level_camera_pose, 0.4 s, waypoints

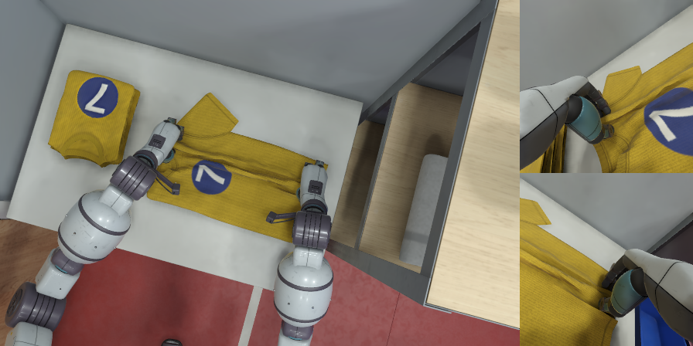R 136 1352 79, 0 100 2, 27 -3 96, 26, tips 21 36 153, 30 82 155, 6 83 155. L -239 1352 189, 1 100 2, -28 3 -96, 25, tips 21 -37 153, 30 -83 155, 6 -83 155. Base. Camera 2134, 0 100 8, 100 0 0
R534838270500600502527497596026t500500500i500500500m500500500 L440838297501600502472503404025t500500500i500500500m500500500 B500500500

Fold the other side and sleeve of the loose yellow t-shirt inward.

R534839269500600502527498596000t504534488i500477493m500487496 L440839296501600502472502404000t503466488i500523492m501512495
